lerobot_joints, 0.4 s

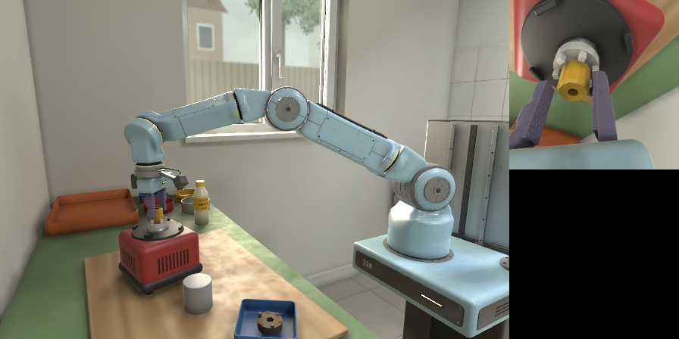R joints 22 57 1 49 -26 88 -9, 694 -255 1040, 0 0 -100, 62 78 0, 43. Torso joints 579. Base. Camera 787 510 1277, -43 -88 -18, -90 44 -1
{"j1.pos": 22.1, "j2.pos": 56.5, "j3.pos": 0.5, "j4.pos": 49.2, "j5.pos": -26.3, "j6.pos": 88.1, "j7.pos": -9.1, "grip.pos": 60, "t1.pos": 579.2, "forward.pos": 0.0, "left.pos": 0.0, "turn_left.pos": 0.0}

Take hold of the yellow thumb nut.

{"j1.pos": 27.0, "j2.pos": 53.2, "j3.pos": 10.9, "j4.pos": 56.9, "j5.pos": -33.1, "j6.pos": 83.5, "j7.pos": -54.8, "grip.pos": 60, "t1.pos": 579.2, "forward.pos": 0.0, "left.pos": 0.1, "turn_left.pos": 0.0}
